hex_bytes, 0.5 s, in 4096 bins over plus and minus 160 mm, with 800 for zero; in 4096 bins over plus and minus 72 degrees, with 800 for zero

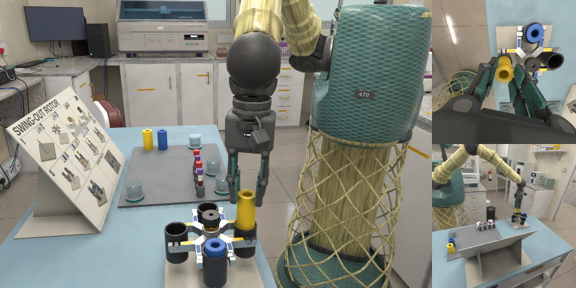R 59 295 517, 0 100 1, -98 0 20, 31. Camera 475, 0 37 93, 100 -1 0

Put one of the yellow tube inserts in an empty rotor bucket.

7FE7FD97F800800800CE0
